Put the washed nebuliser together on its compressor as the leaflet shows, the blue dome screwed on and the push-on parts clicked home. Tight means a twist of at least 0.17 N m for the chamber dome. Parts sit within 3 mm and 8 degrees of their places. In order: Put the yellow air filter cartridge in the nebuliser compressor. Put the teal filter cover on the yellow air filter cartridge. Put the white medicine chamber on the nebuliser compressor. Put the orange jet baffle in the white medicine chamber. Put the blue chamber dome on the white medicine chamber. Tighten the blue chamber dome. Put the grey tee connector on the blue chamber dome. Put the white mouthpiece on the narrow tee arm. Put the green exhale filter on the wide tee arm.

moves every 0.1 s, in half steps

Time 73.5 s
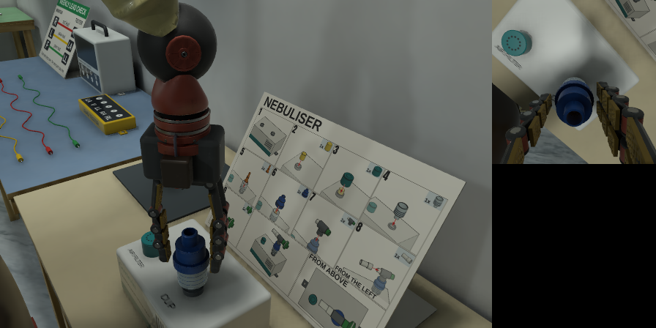C529 R483596363500600500600500499059e421445343

R499498498502390499500
R499498498502390499500
R497498499500390500500
R499498498500392500500
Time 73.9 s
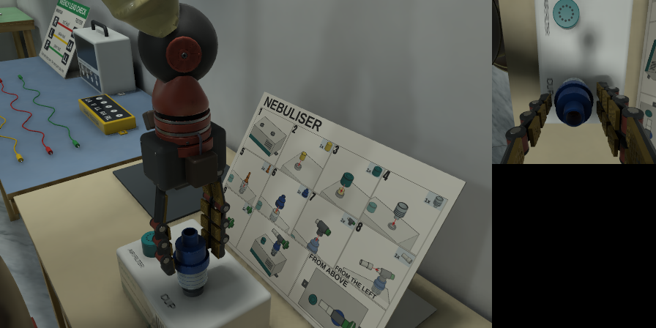C529 R483596363500600501572499570059e421445343

R499498498500392500500
R499496498500392500500
R497496499502390499500
R499496498502390499500
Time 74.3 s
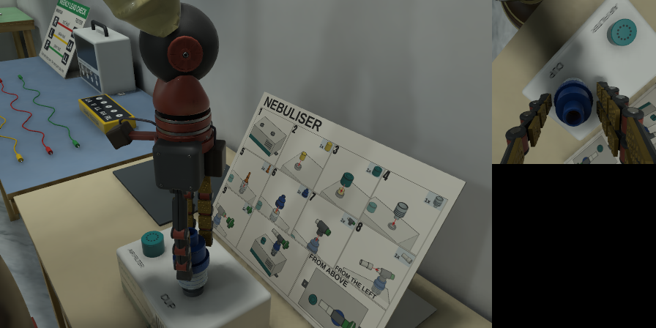C529 R483596363500600501503499600059e421445343

R498498496500392500500
R499498498500392500500
R499498498500390500500
R500498500500390500500
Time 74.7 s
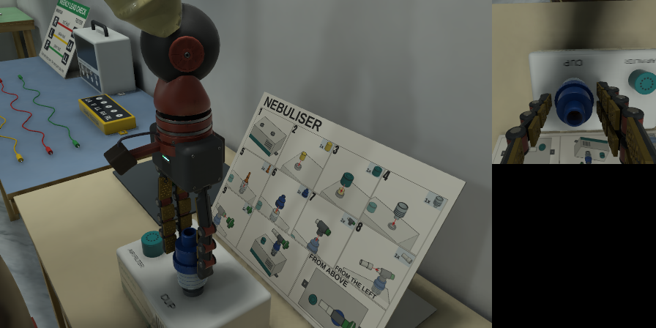C529 R483596362499600500432500573059e421445343

R497498499500392500500
R497496499503392501500
R499496498503398501500
R500496500502434499500
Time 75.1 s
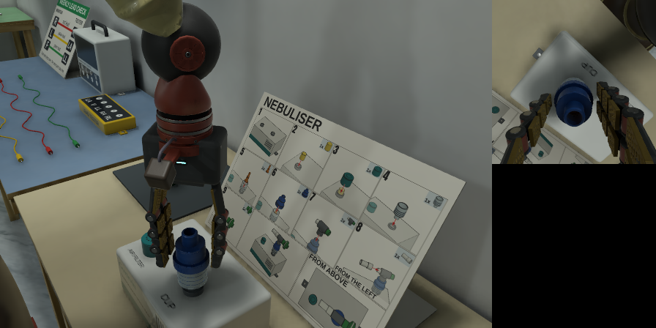C529 R483596362499600500400499509059e421445343

R499498498500474500500
hold
hold
R498498501499500498460
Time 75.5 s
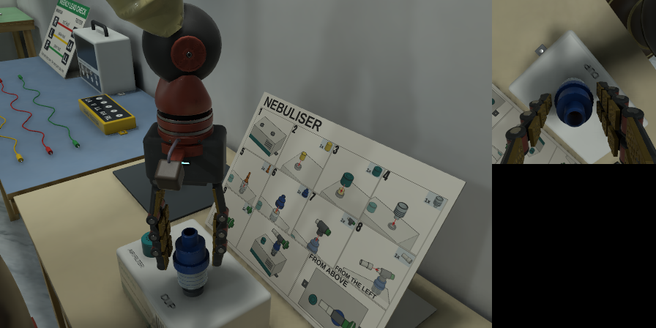C529 R483596362499600500400499505059e422445343

R497498499499500498460
R497496499500500500460
R499496498
R500498500500500500460
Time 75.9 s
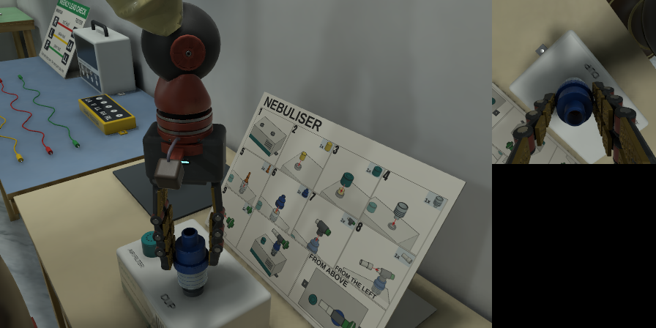C529 R483596363499600500400499504049e421445343

R497498499500500500460
R497498499500500500490
R497498499500500500490
R497498499500500500490
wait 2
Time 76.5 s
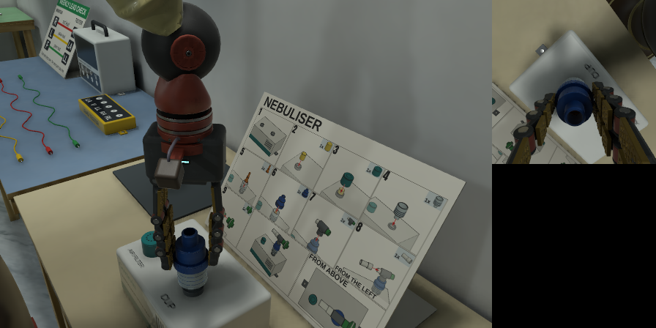C529 R483596363499600499400499504048e421445343

hold
hold
R497498499500526500500
R499498498500554500500
R497498499500582500500
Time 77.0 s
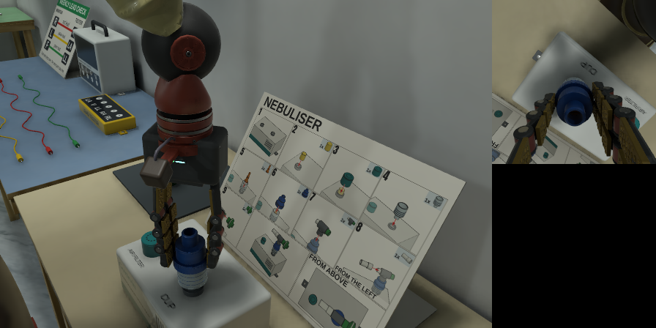C529 R483596363499600500404499528048e421445343

R497498499500598500500
R497498499500606500500
R497498499498608501500
R497498499498608501500
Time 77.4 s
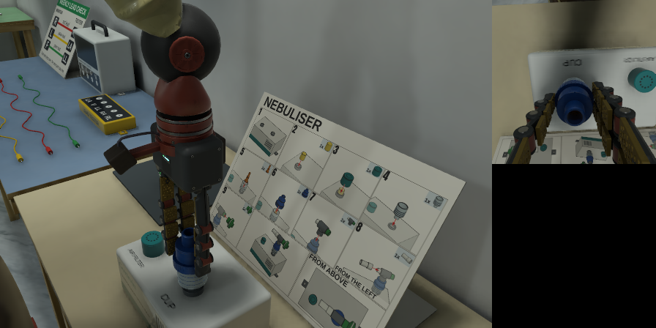C529 R483596363499600501449499586048e421445343

R497498499498608501500
R497498499497608499500
R497498499497608499500
R498498501497608499500
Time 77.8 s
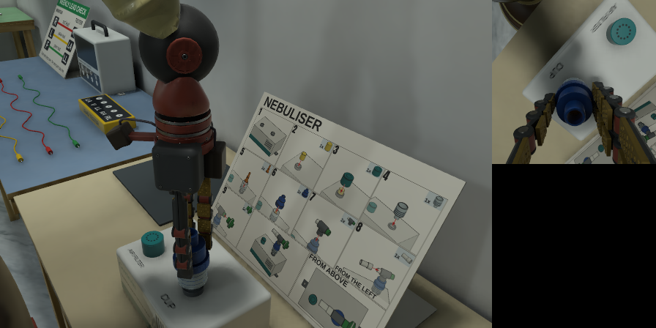C529 R483596363500600502523499597048e421445343

R498498501498608501500
R498498501498608501500
R498498501498608501500
R498498501498608501500
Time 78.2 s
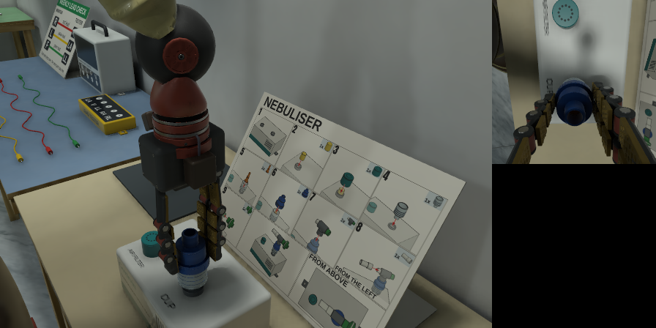C529 R483596363501600501584498554048e421445343

R498498501499608503500
R500498500499608503500
R500498500499606503500
R500498500499592503500
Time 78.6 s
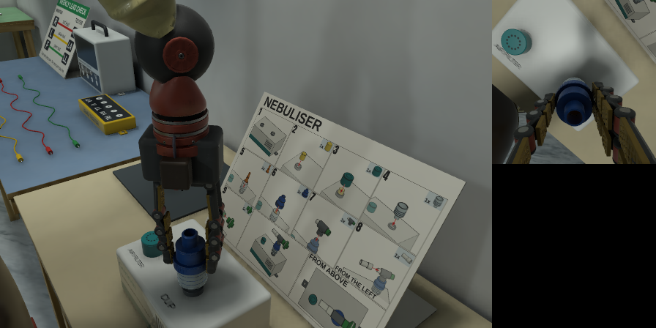C529 R483596363501600500599499483048e421445343

R500498500499576503500
R500498500500558500500
R497498499500542500500
R496498497501524497500
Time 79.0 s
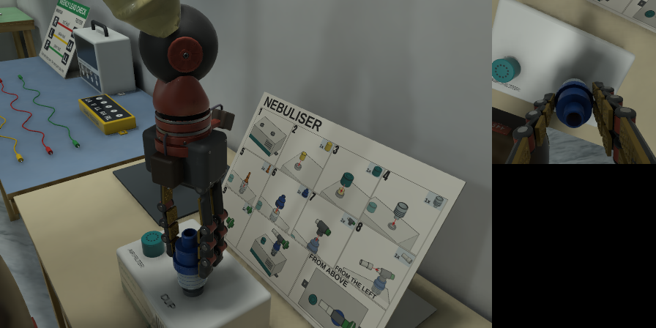C529 R483596363501600500587500451049e421445343

R496498497500512500500
hold
hold
R499498498500520500500
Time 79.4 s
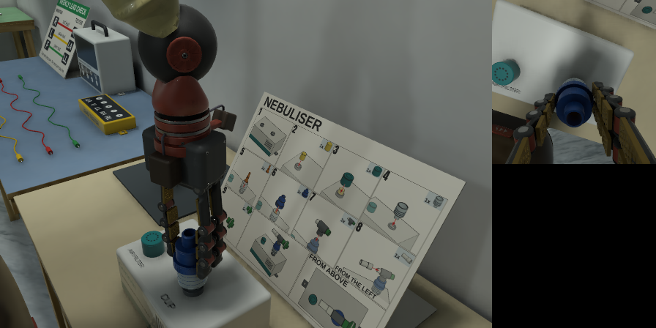C529 R483596363501600500585500448048e421445343

R499498498500540500500
R499498498500552500500
R499498498499550498500
R499498498499542498500
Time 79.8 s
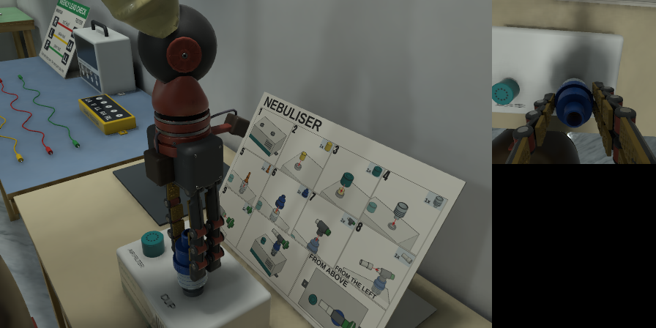C529 R483596363501600500565499424049e421445343

R497498499500532500500
R497498499501520502500
R499498498500510500500
hold
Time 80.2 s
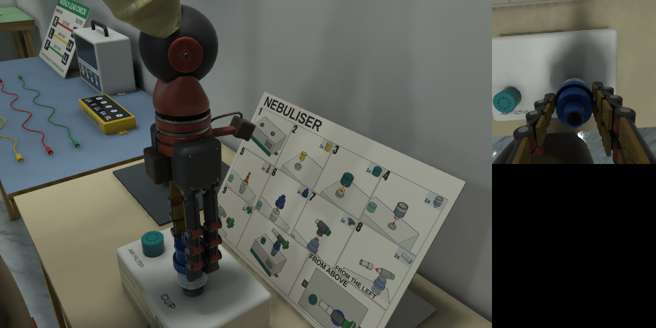C529 R483596363501600500557500418048e422445343

hold
R497498499500504500518
hold
hold
hold
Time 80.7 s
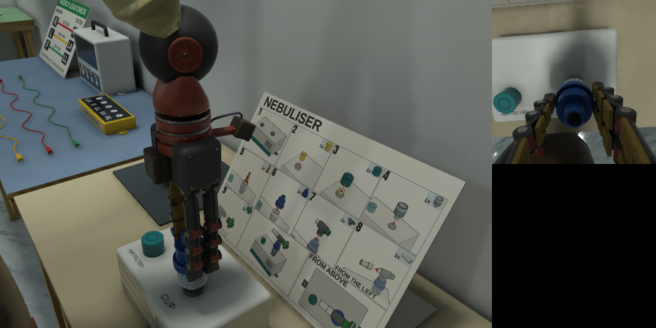C529 R483596363500600500556500417052e422445343

hold
hold
hold
hold
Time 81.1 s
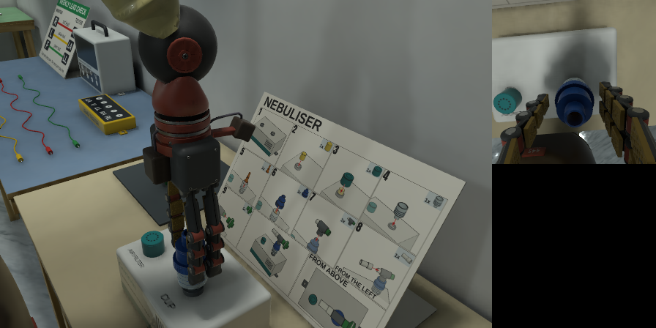C529 R483596363500600500555500417066e421445343

R499468498
R499436503500498500500
R497414521500490500500
R491418546500480500500
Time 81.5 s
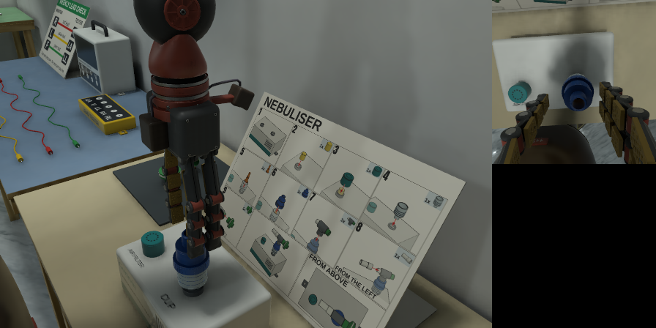C529 R482584365501600500559499419066e414441342

R488442583500466500500
R484470611500456500500
R483496628501450502500
R482506630501448502500
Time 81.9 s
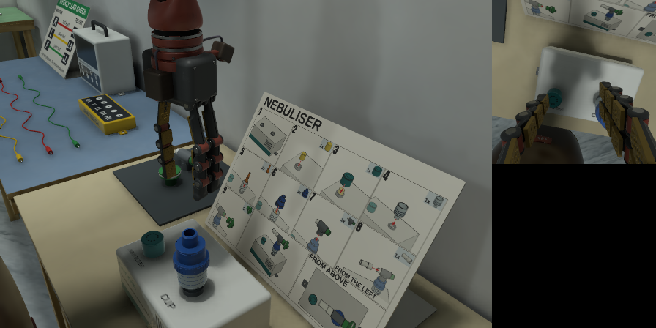C529 R479579388501600499580499441066e412440346

R480514627503448501500
R479518625503448501500
R481524624503450501500
R481526624503450501500
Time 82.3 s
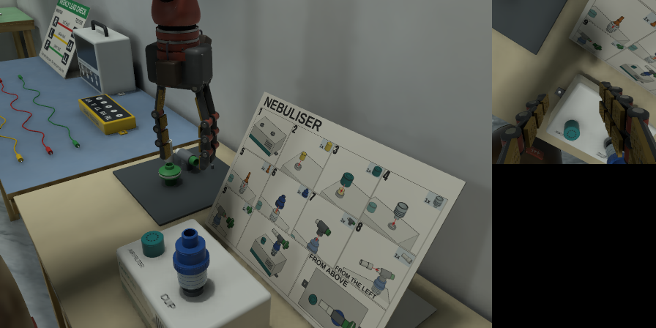C529 R475583414501600498596498473066e417444359

R481530624504450503500
R483532623504448503500
R482534621503448501500
R482534621504448500500
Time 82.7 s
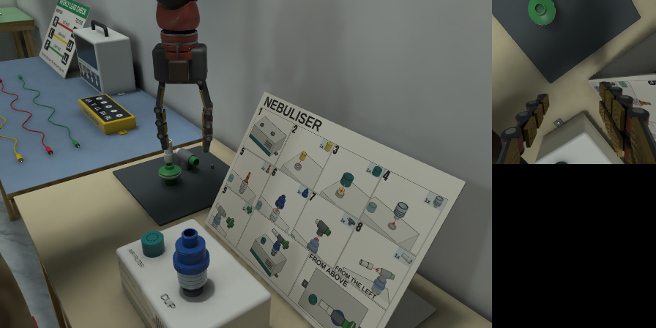C529 R472590439501600498600500508066e422451375

R482536621504450500500
R482538621503450501500
R481540619503448501500
R483542619503448501500
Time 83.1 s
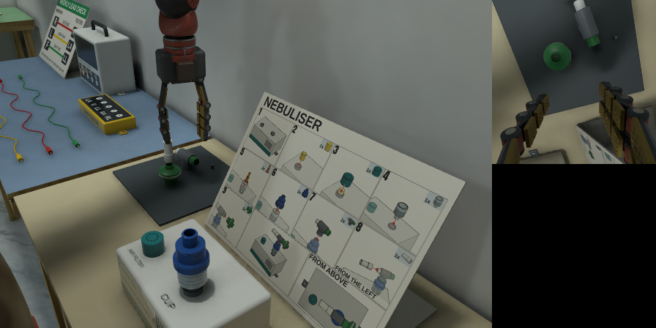C529 R468598464500600499590501543066e425462392

R484544616504450500500
R484544611504452500500
R485540586503464501500
R492532557503478501500
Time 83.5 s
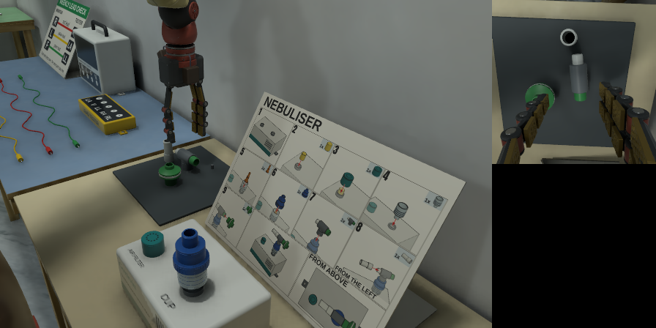C529 R465607485500600498575501567066e426475408

R494518525504490500500
hold
hold
hold
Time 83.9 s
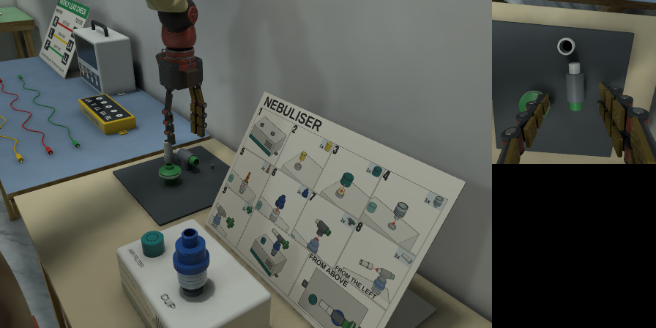C529 R464609487500600500573500569066e426477410

hold
hold
R502498499
hold
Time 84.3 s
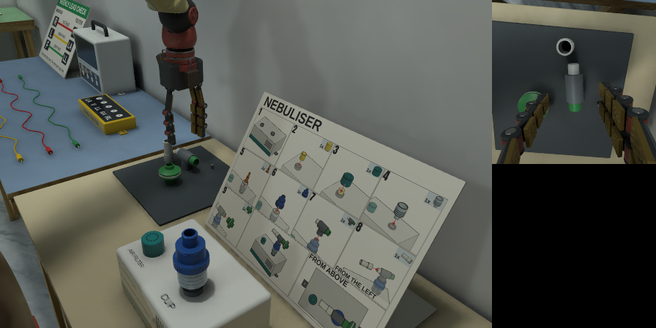C529 R464609487500600500573500569066e427478410

hold
hold
R499520498500500500479
R499544498
R498564496
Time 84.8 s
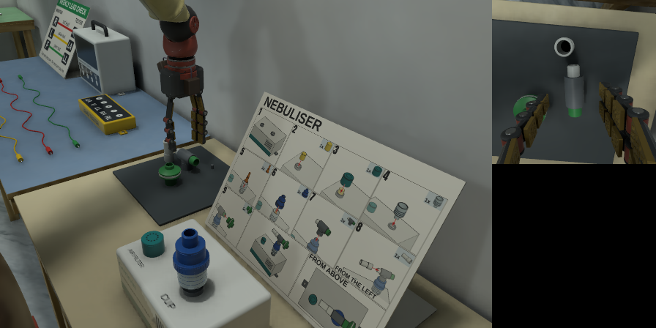C529 R464615487500600500573500569066e427481412

R499562498
R498554496
R498540496
R499520498
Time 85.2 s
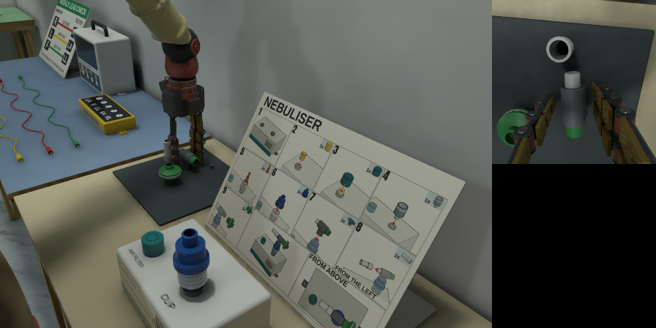C529 R464626487500600500573500569045e429487415

R498506496
hold
R500496496
hold
hold
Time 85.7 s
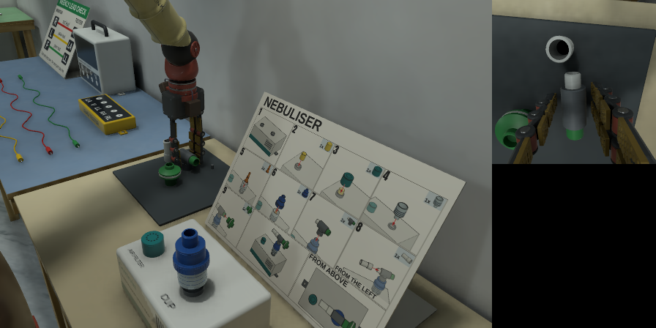C529 R464627487500600500573500569045e429488415

hold
R498494496
hold
hold
hold
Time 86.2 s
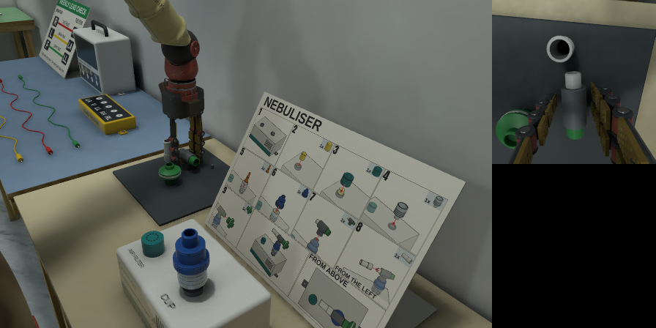C529 R464627487500600500573500569045e429488415

R501496497500500500460
R501496497500500500460
R501496497500500500460
hold
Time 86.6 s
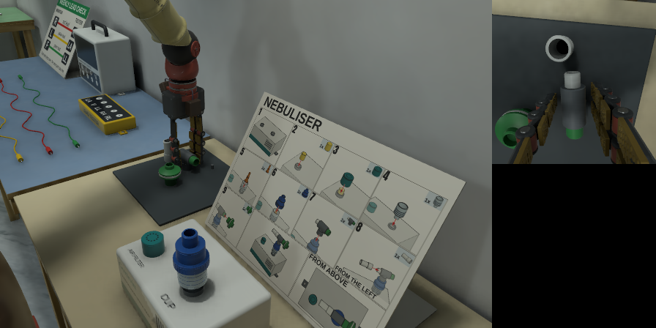C529 R464627487500600500573500569045e429488415

R498496496
R498496496500500500460
R498496496500500500464
hold
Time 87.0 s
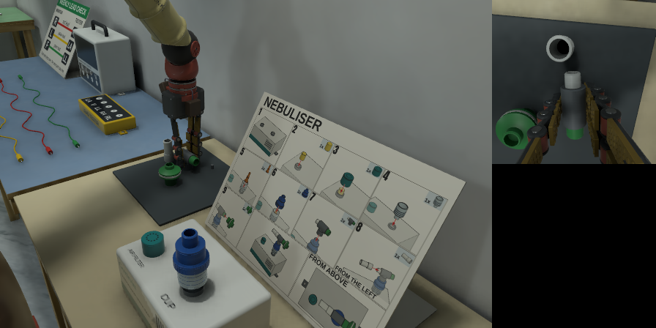C529 R464627487500600500573500569027e429488415

hold
hold
hold
hold
R502466490
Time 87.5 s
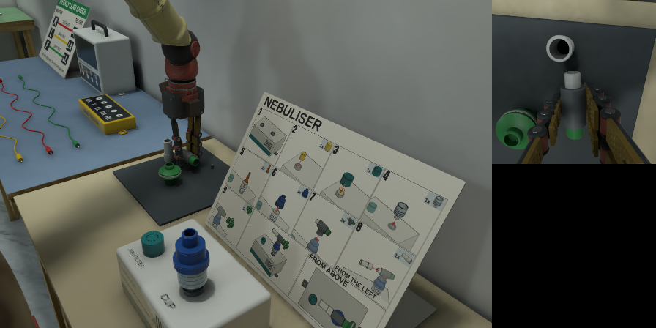C529 R464627487500600500573500569027e429488415

R502436477
R508416446502502499500
R509422412
R514428394498504501500
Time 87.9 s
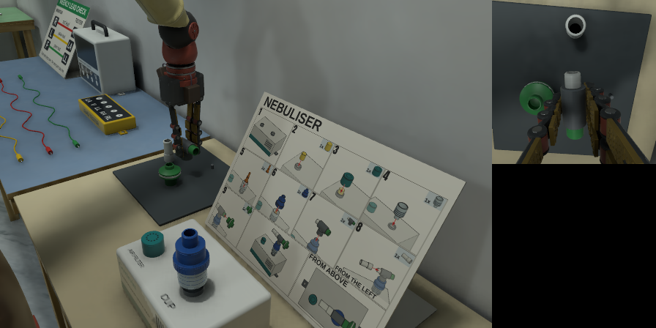C529 R466614477500600501573499568027e428475406

R516434389498504501500
R515442387
R515444387498502501500
R516446384496504502500
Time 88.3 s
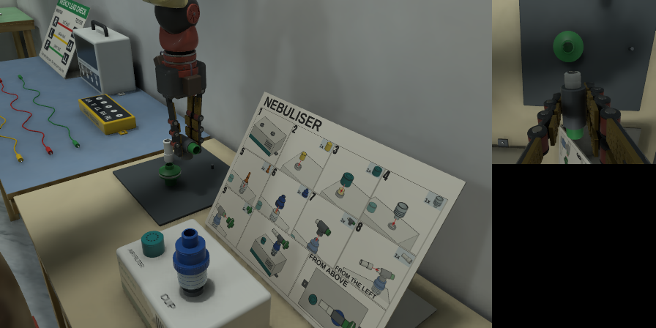C529 R469602454500600501575499567027e426461389

R517446381
R517448381497502499500
R517450381497504499500
R516452380
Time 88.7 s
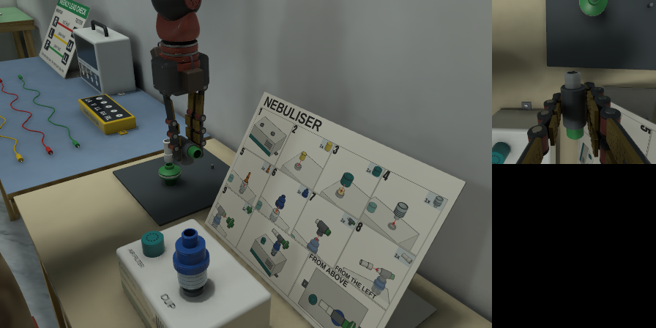C529 R473592431500600501576499565027e422451372

R517452381498504501500
R517454381
R516454380498502501500
R516456380498502501500
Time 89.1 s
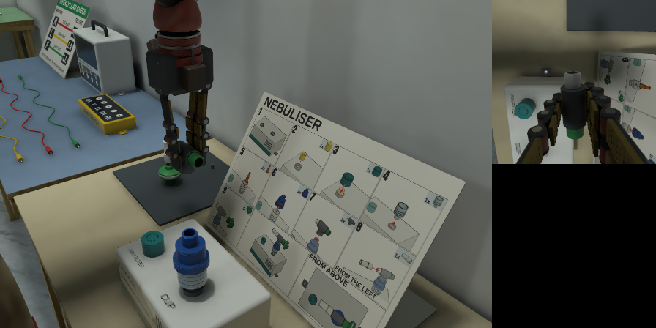C529 R476583407500600502578499563027e416443356

R518456379497504499500
R518458379497504499500
R517460377
R516464380496504502500
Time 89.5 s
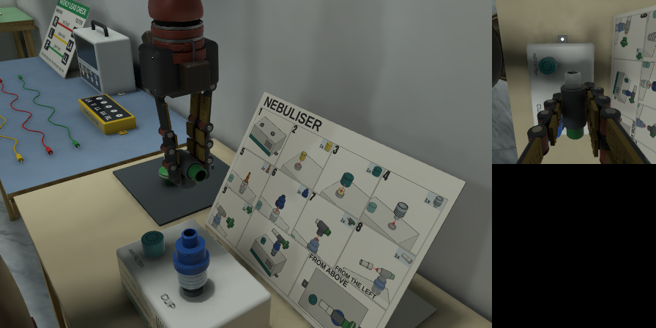C529 R480575382500600502579499561027e409439344

R517468386
R513480410
R510492436497500499500
R504498467
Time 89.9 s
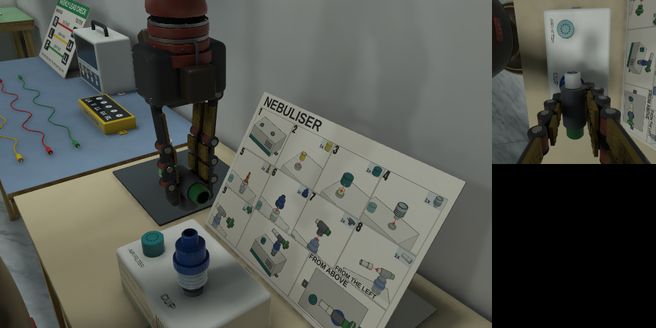C529 R483571364500600501580500560027e405438338

hold
hold
hold
hold
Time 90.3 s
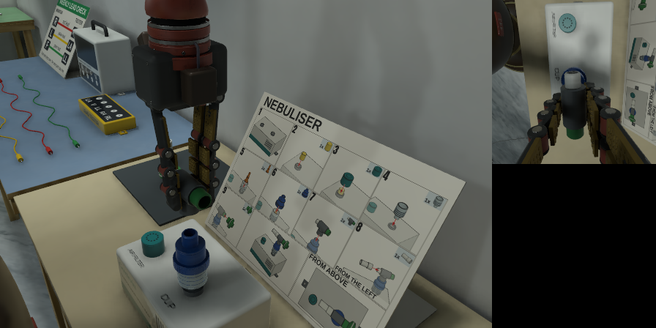C529 R483571362500600500580500560027e405438338

hold
R499498498
hold
R497498499
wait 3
R499516498497502499500
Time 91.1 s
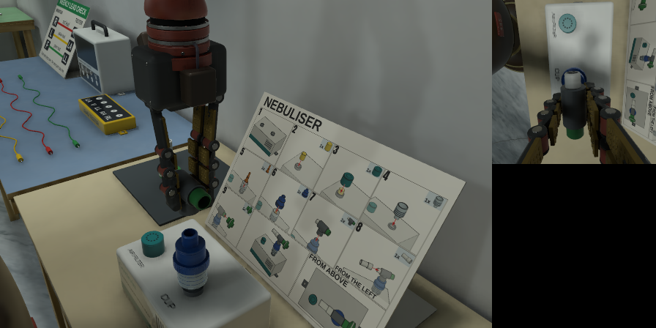C529 R483571363500600500580500560027e405438338

R499532498495502498500
R499540498
R499532498
R497522499500500500500
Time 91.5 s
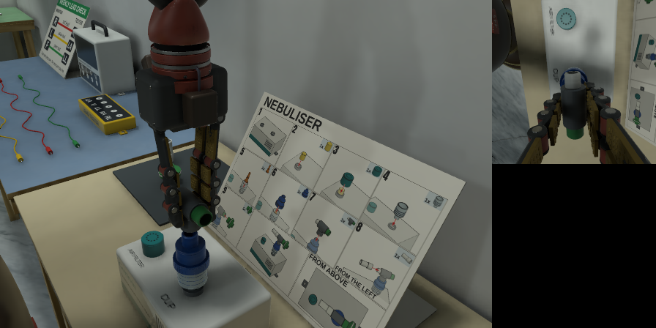C529 R483579363500600498580501560027e409439340

R497510499
R497504499
R497502499
R497504499
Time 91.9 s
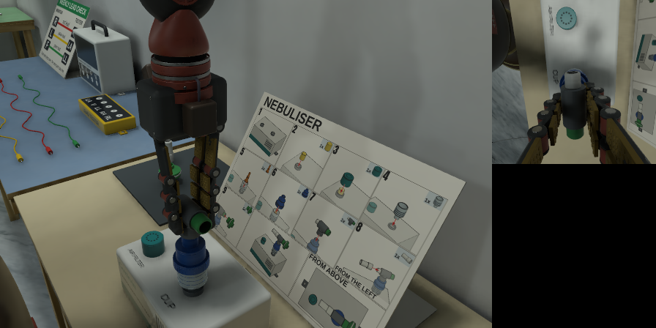C529 R483581363500600498580501559027e411440340

R499504498
hold
hold
hold
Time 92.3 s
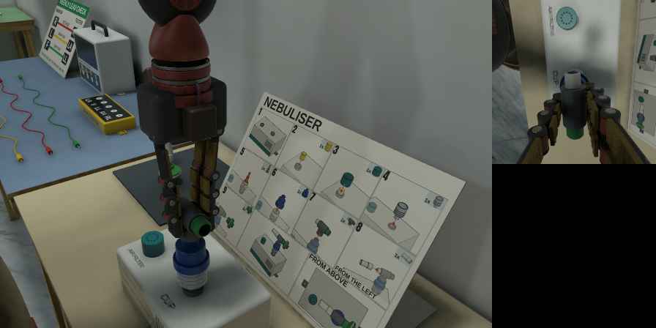C529 R483582363500600498580501559027e412440341

R499502498
R499508498
R499514498
R499516498
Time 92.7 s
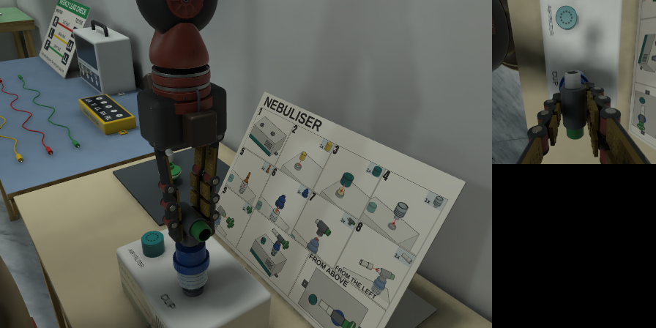C529 R483584363500600498580501559027e413441341

R499518498
R499520498
R499522498
hold
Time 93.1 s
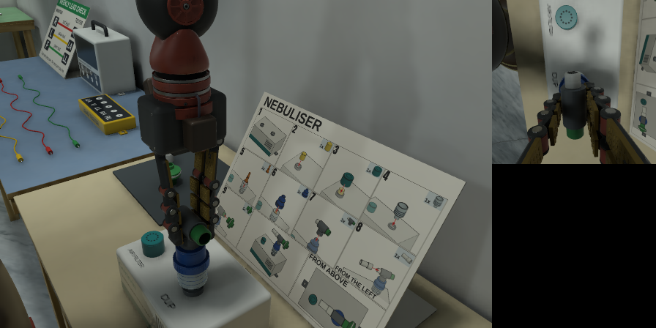C529 R483585363500600498580501559027e415441342

hold
R499518498
R499506498
R499494498
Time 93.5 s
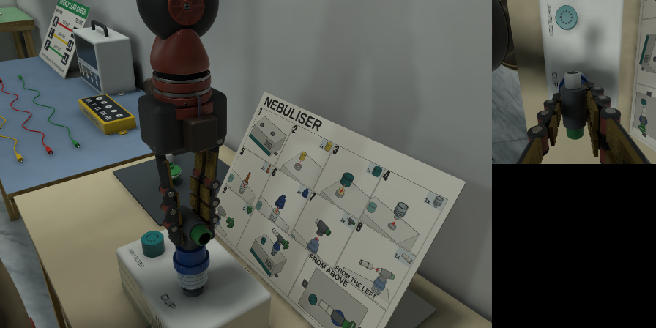C529 R483585363500600498580502559027e415441342

R499492498
hold
R499490498
hold
R499492498499500498518
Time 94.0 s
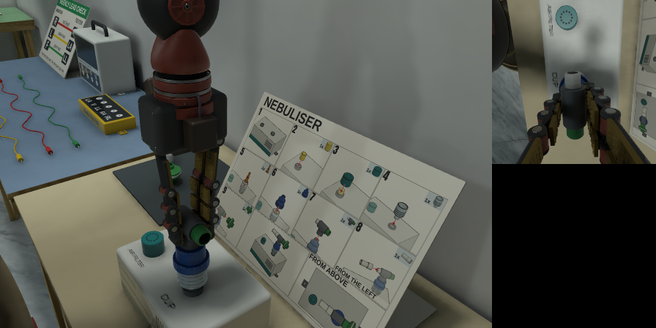C529 R483585363499600498580502559027e414441341

R499494498
R499496498
hold
hold
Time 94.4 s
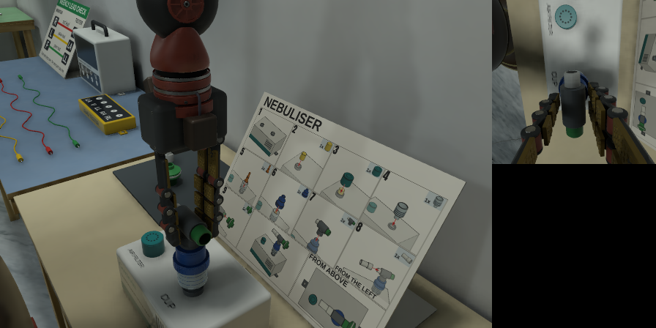C529 R483585363500600498580501559042e414441341

R497500499
hold
hold
hold
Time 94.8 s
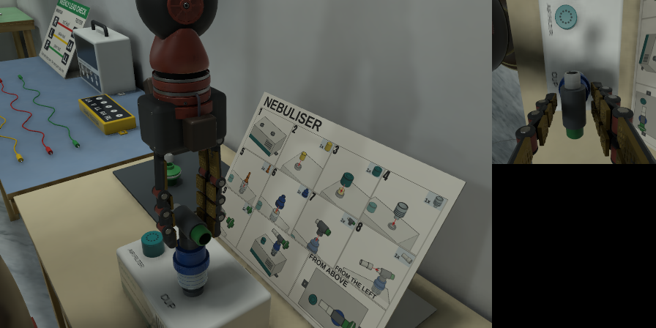C529 R483585363500600497580501559045e414441341

R498466501502498499500
R496434511503492496500
R488418541503474488500
R476430575504456480500
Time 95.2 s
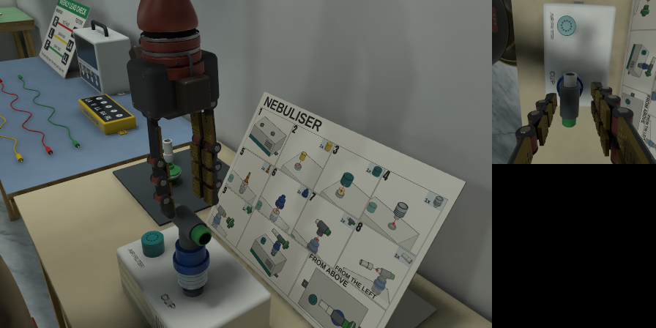C529 R481573368506600499573496569045e405438339

R470458605505444478500
R467488617507440477500
R469512621509440476500
R470520620509438476500
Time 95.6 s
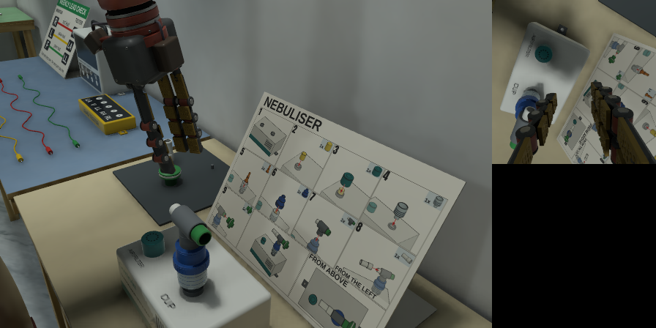C529 R475572392522597509537484591045e396437338

R467528617509438476500
R467532617510438475500
R466536616510438475500
R466538616510438475500
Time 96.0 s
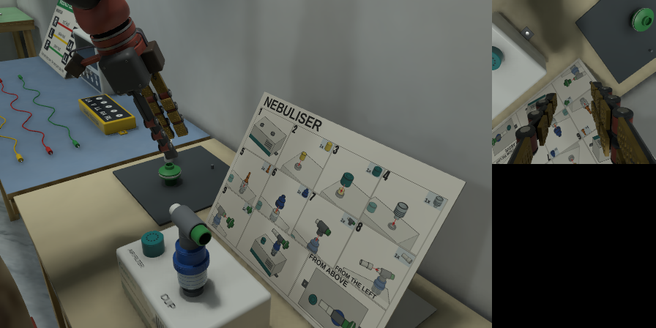C529 R468578416531592524492477597045e398440343

R466544616510438475500
R466546616510438475500
R465546614510436475500
R464548612510436475500
